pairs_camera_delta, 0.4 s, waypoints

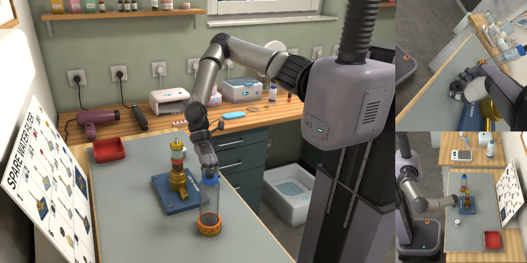R 38 142 849, 1 89 45, 31 43 -85, 22, tips 13 21 104, 20 55 105, 5 56 106, -9 36 47. Base. Camera 533, -1 -89 -45

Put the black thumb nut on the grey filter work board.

position x=+0 y=+0 z=+0 grip=+14 thumb thumb_x=-1 thumb_y=-9 thumb_z=+0 index index_x=+0 index_y=+10 index_z=+0 middle middle_x=+0 middle_y=+10 middle_z=+0 ring ring_x=+0 ring_y=-1 ring_z=+2 | base forward=+0 left=+0 turn_left=+0.0
